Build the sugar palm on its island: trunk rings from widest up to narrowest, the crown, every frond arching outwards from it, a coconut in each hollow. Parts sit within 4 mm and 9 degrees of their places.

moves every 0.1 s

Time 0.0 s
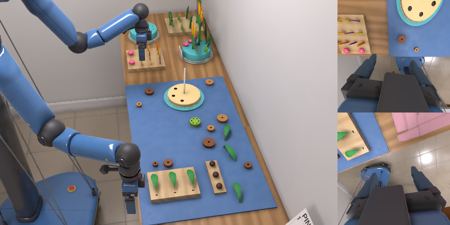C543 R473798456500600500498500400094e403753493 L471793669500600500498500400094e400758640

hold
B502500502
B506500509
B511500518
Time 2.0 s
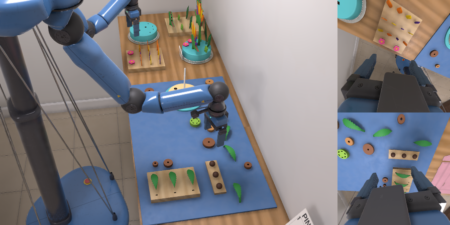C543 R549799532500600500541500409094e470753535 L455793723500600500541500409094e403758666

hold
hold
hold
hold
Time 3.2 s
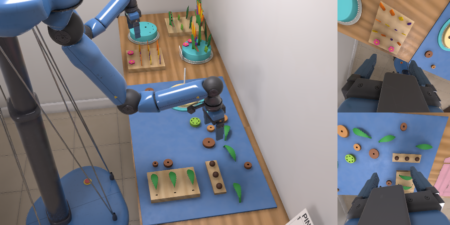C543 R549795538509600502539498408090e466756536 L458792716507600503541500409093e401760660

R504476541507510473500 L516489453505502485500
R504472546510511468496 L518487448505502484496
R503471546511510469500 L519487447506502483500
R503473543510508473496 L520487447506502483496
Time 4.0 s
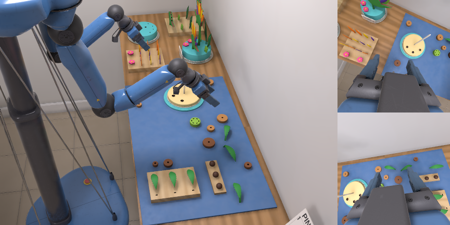C543 R551778567566574512518500402070e441765542 L475780669554581520536500407074e377768635

L513490463505502488500
R500499500500500500500 L509493475503501491496
L505497487
L502499496500500499496
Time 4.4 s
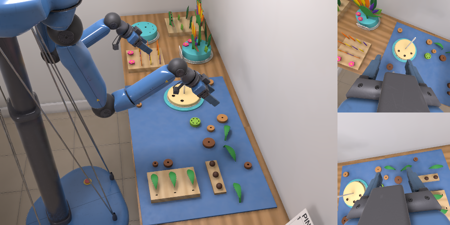C543 R551777567566574512518500402070e441765542 L478777659563574523534500406066e370768634

L501500500
L501500500500500500496
L500500500
hold
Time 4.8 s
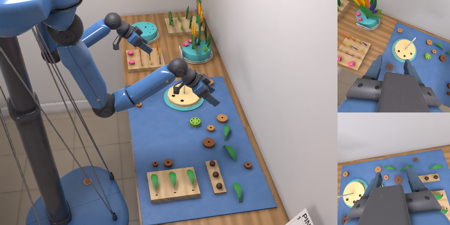C543 R551777567566574512518500402070e441765542 L479777659563574523535500406062e370768634

hold
hold
R500501500 L500502500
R500505500e500505500 L500505500e499505500
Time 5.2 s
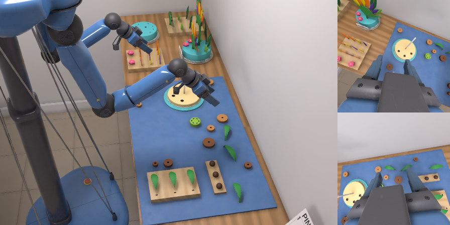C543 R551778567566574512518500402070e441765542 L479778659563574523535500406062e370768634

R500510500e500510500 L500509500e500510500
R499514500e500515500 L500514500e500516500
R500518500e500519500 L500518500e500519500
R500523500e499521500 L500523500e498521500
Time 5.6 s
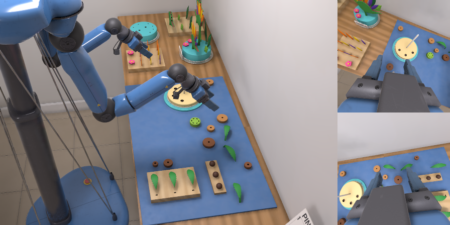C543 R551784567566574512518500402070e441771542 L478784659563574523535500406062e370774634

R500525500e498521500 L500525500e497520500
R500522500e499520500 L500522500e498520500
R500521500e500520500 L500521500e499520500
R499519500e500520500 L500519500e500520500
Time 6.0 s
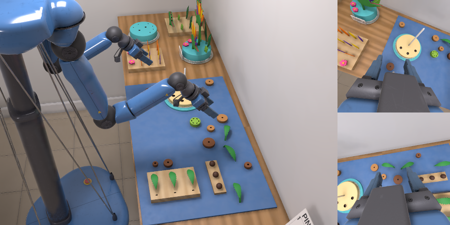C543 R551795567566574512518500402070e440780542 L479796659563574523535500406062e369783634

R499519500e500520500 L500519500e500520500
R500520500e500520500 L500519500e499520500
R500520500e500520500 L500519500e500520500
R500519500e500520500 L500518500e500520500
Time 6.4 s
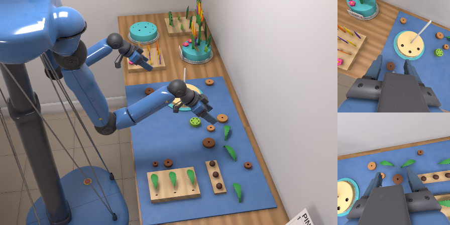C543 R551804567566574512518500402070e440789542 L479804659563574523535500406062e369792634

R500519500e500520500 L500519500e500520500
R500519500e500520500 L500519500e500520500
R500520500e500520500 L500520500e499520500
R500519500e500520500 L500519500e500520500
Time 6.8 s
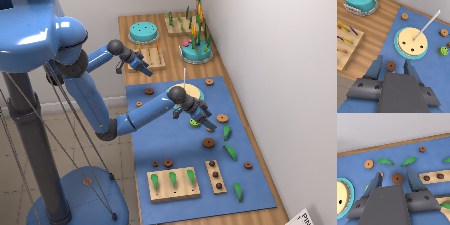C543 R551813567566574512518500402070e440798542 L479813659563574523535500406062e369800634

R499519500e500520500 L499519500e500520500
R500519500e500520500 L500519500e500520500
R500520500e500520500 L500521500e499520500
R500519500e500520500 L500519500e500520500
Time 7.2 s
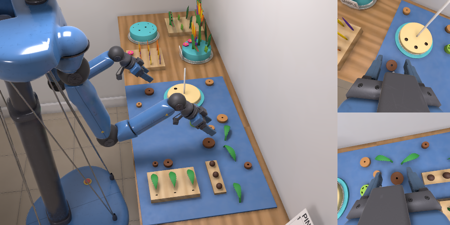C543 R551821568566574512518500402070e440807542 L479821659563574523535500406062e369809634

R500519500e500520500 L500518500e500520500
R500520500e500520500 L500520500e499520500
R500519500e500520500 L500520500e499520500
R499517500e501520500 L500518500e500520500
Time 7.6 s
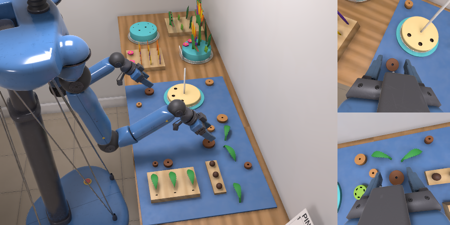C543 R551830568566574512518500402070e440816542 L479830659563574523535500406062e369818634

R500514500e502520500 L500513500e502520500
R500510500e502515500 L500509500e502515500
Re501507500 Le501507500
hold
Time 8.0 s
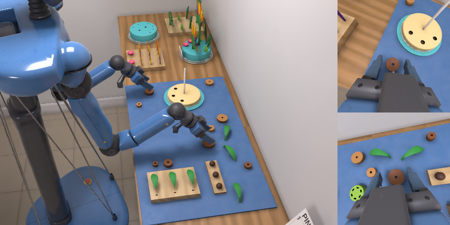C543 R551834568566574512518500402070e441822542 L479833659563574523535500406062e370824634

hold
L499501500
hold
hold
R500504499
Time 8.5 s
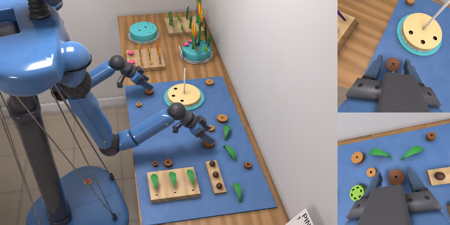C543 R551834568566574512518500402070e441822542 L479834659563574523535500406062e370824634

R501509499
R501512499
R501515499
R501516499
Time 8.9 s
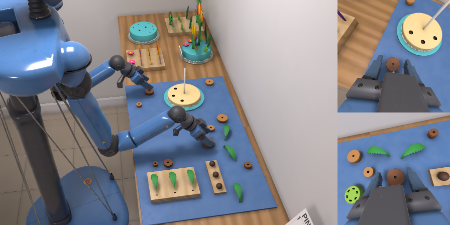C543 R551839567566574512518500402070e440822542 L478834659563574523535500406062e370824634

R500515499501500500496
R499512500
R500508500
R500504500
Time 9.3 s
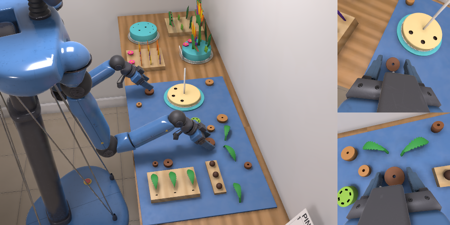C543 R551844567566574512518501402066e438822541 L478834659563574523535500406062e370824634

R500501500500500500496
hold
R500500500500500500496
hold
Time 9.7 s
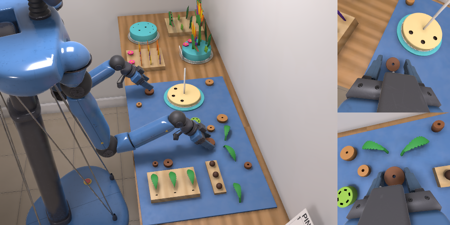C543 R551844567566574512518501402058e438822541 L478834659563574523535500406062e370824634

R500500500500500500496
hold
R500500500500500500496
hold
R500495500
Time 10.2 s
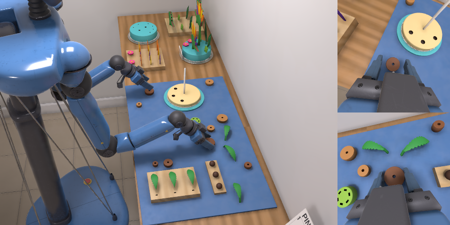C543 R551844567566574512518501402055e438822541 L478834659563574523535500406062e370824634

R500488500
R498477505499499501500
R496468511499497501500
R493462522500494501500
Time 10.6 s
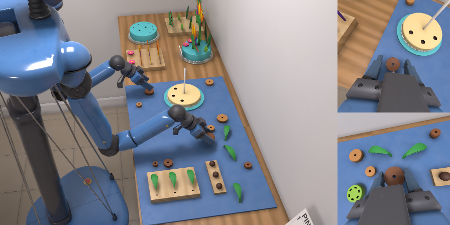C543 R551835569565575513520500402055e441822542 L479834659563574523535500406062e370824634

R489459533500491502500
R486461540499488502500
R485463545499487502500
R485466547500486502500
